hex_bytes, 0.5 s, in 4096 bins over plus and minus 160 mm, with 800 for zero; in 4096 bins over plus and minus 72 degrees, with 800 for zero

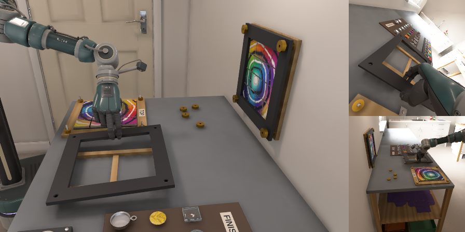R -164 401 676, 2 100 -3, 14 -3 -99, 31, tips 15 24 124, 25 70 125, 6 71 125, -10 42 56, -22 41 51. Base. Camera 452, 1 46 89, 100 -2 0

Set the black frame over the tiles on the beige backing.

75F33C5FB7E2805803D42800800800800800800800800800800800800800800800800800800
